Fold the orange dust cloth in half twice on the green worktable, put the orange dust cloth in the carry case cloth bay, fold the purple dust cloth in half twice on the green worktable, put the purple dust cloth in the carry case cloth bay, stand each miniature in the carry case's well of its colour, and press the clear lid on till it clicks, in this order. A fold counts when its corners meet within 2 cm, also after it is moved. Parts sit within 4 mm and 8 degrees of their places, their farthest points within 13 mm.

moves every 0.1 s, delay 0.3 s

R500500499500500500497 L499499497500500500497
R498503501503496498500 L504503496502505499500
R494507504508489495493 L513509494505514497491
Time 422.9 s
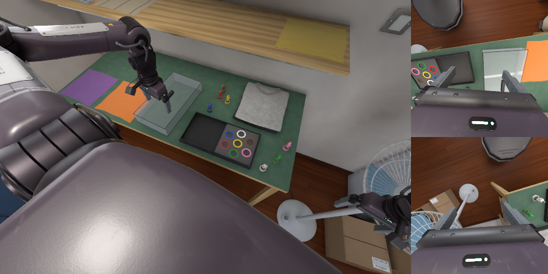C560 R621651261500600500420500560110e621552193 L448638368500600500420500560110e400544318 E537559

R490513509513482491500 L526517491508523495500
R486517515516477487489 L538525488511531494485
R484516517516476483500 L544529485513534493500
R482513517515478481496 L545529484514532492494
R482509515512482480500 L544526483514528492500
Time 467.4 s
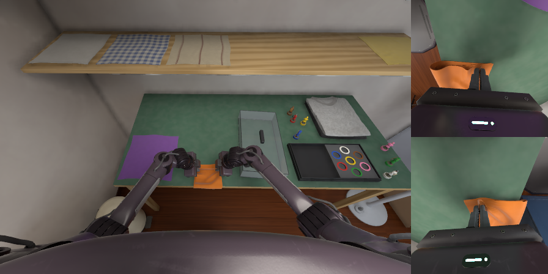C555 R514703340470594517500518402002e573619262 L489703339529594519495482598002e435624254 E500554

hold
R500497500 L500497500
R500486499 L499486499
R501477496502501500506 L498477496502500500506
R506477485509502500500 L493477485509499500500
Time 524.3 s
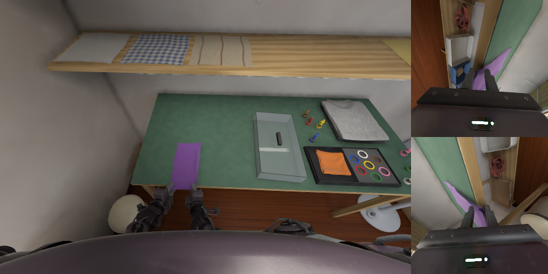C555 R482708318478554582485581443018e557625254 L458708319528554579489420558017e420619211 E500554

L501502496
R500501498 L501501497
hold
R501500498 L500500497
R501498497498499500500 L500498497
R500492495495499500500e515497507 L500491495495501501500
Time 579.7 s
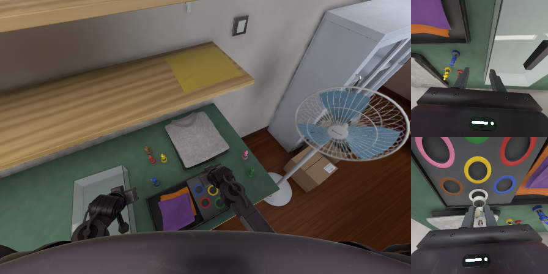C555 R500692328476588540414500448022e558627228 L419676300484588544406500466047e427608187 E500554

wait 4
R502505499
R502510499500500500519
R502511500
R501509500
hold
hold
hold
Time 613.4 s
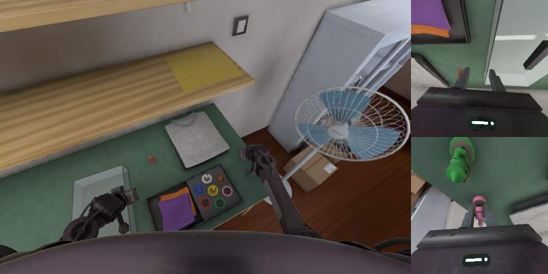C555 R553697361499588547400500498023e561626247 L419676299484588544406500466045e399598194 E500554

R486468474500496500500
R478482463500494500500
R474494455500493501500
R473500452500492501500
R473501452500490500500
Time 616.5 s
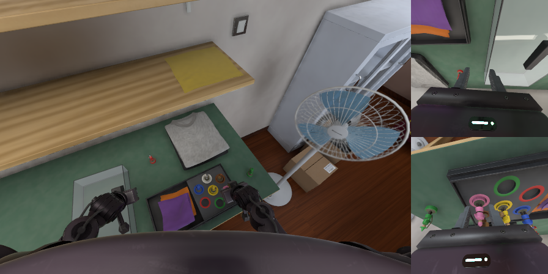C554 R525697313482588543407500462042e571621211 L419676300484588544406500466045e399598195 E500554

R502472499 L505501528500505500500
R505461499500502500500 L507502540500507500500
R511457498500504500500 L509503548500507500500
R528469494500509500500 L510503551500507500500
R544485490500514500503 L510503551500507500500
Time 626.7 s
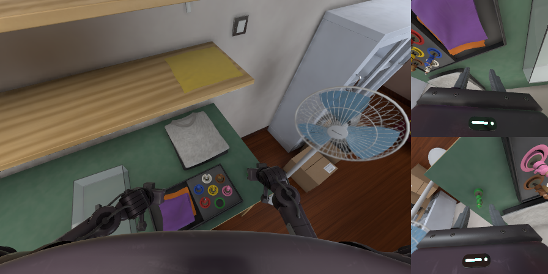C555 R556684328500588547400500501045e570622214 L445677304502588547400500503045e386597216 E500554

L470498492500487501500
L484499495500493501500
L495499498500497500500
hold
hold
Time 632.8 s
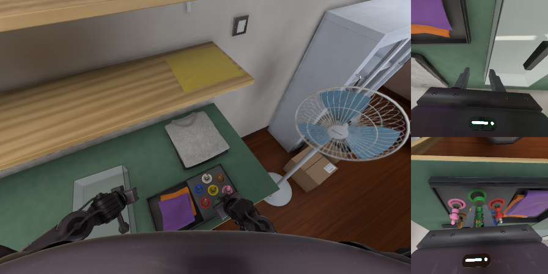C554 R514692298474588539417500445015e581617208 L419676300484588544406500466045e382587209 E500554

R506509499500500500527
R505511499
R502509499
R501506499
hold
hold
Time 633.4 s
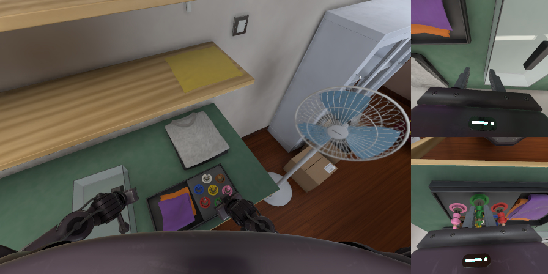C554 R515697298474589539417500445033e581617208 L419675300484588544406500466045e382587209 E500554

R500499499
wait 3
R501485499
R502470499501501500500
R509460501500504500500
R519458503500507500500
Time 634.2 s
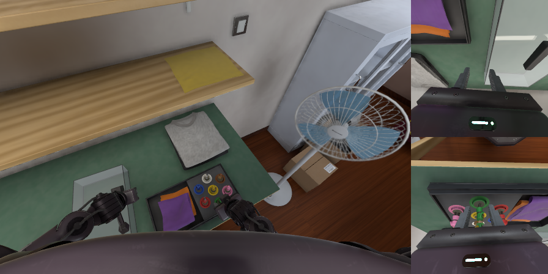C554 R515697298474589539417500445042e581617208 L419676300484588544406500466045e382587209 E500554

R535471508500514500500
R551488511500520500500
R558496510500523500500
R559498508500524500500
R559498505500524500500
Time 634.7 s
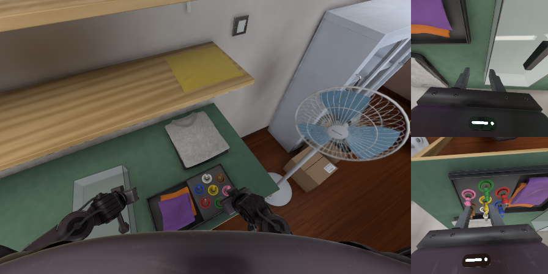C554 R524679300479588542410500456042e585613203 L419676300484588544406500466045e382587209 E500554

R559498502500524500503
R559498500500524500500
R558498497500524500500
R558498494501524499500
R558498492500523499500
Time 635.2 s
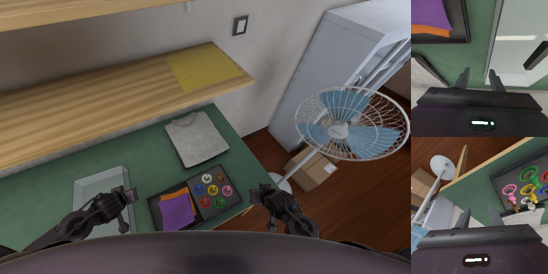C554 R556677304499589546400500499042e581609194 L419675300484588544406500466045e382587209 E500554

R558497490500523500500
R555497487500522500500
R546498488500518499500
R534498491500513499500
R519498494
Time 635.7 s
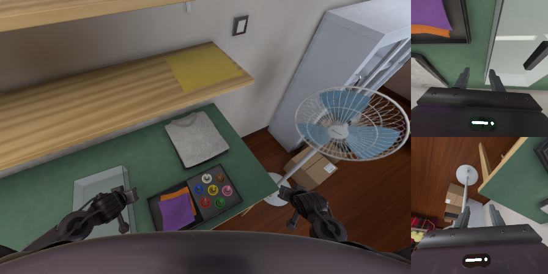C554 R588676301520589542410499543045e572609190 L419675300484588544406500466045e382587209 E500554

R506499497500502500500
R501500499
hold
B500500501
B499499507
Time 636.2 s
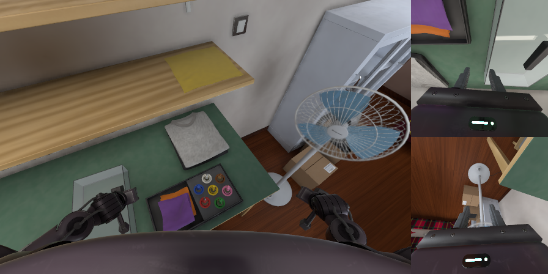C554 R603676297528588537421500561045e567611190 L419675300484588544406500466045e382587209 E500554

B499496519
B498494533
B497492546
B496490556
B496488564
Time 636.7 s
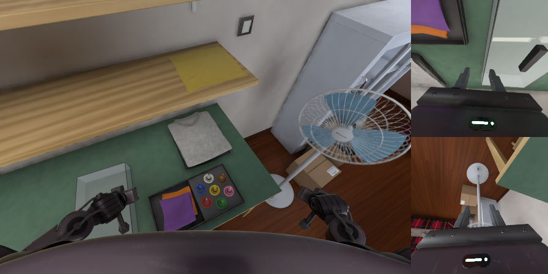C554 R603676297528588537420500561045e567611189 L420676300484588544406500466045e382587210 E500554

B496487569
B496487573
B496487573
L500500500 B497487570
B497488564
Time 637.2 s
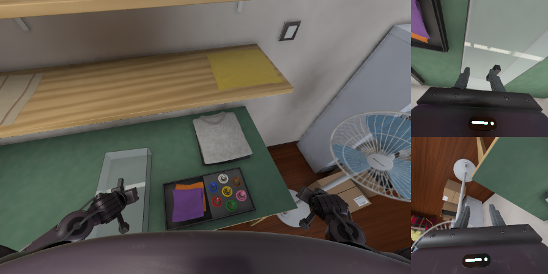C554 R603676297528588537420500561045e568611190 L419675300484588544406500466045e382587209 E500554

B497490557
B497492547
B498494535
B498496522
B499498509
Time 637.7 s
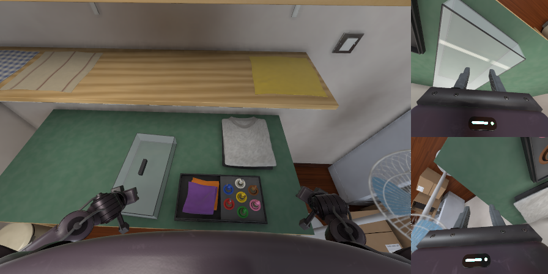C554 R603676297528588537420500561045e566611189 L419676300484588544406500466045e381587211 E500554

hold
hold
L503496508502505500500 B500500501
L506493518505511500500
L509495529508517500500
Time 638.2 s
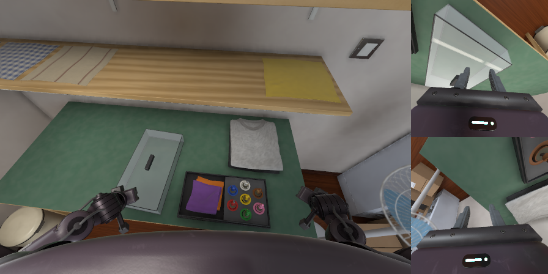C554 R603676297528588537420500561045e568611190 L419676300484588544406500466045e382587209 E500554

L513499538511521501497
L514502543513522501500
L514502543513522501500
L512502536512518501500
L510501526509513500500
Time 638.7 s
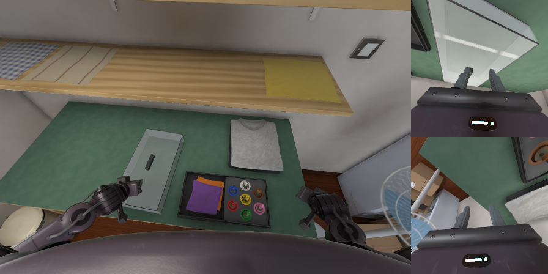C554 R603676297528588537420500561045e568611190 L424674315498581558400502493045e380588215 E500554

L506500513505507500500
L502499503502502500500
hold
hold
hold
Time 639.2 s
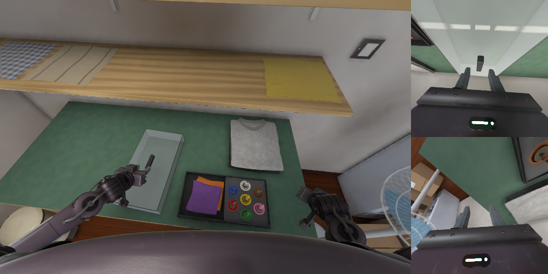C555 R603676297528588537420500561045e568611190 L429675329513571569402500518042e383595221 E500554

L501505508
L502511517
L504514520
L504515520500501500500
L503514515
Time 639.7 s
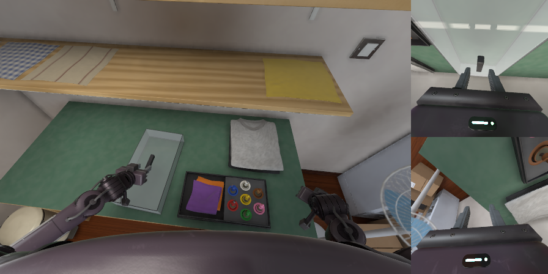C554 R603676297528588537420500561045e568611190 L429677332513571569402500518042e384596222 E500554

L503512509
L501507504
hold
hold
L501499499500500500460
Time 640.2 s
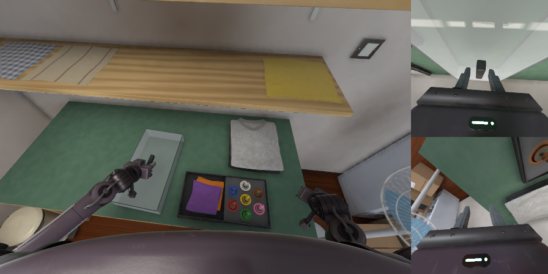C555 R603676297528588537420500561045e568611190 L431685341514571569402500519042e391606228 E500554

L501499499500500500460
L500499499500500500460
L500499499
hold
L500499499500500500465
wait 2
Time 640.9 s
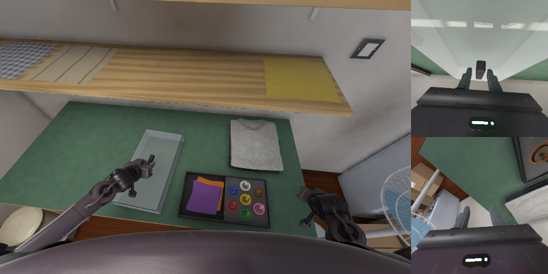C555 R603676297528588537420500561045e568611190 L431685341514571569402500519020e391606229 E500554

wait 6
L501485499
L500469497
L497456491e478474493
L496451479e472463488
L495452469e471453485
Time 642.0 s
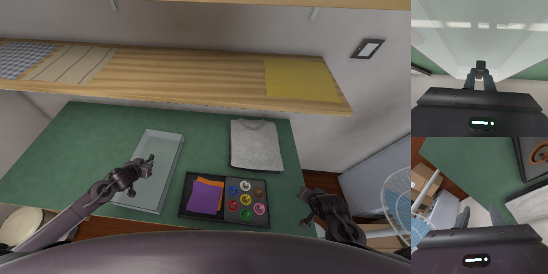C555 R603676297528588537420500561045e568611190 L431681340513572569402500519018e390605228 E500554

L499458465501502501500e473448488
L513473473498507502500e483465501
L528488484496512503500e494490509
L533496491496514504500e502507510
L534498492496514503500e506514510
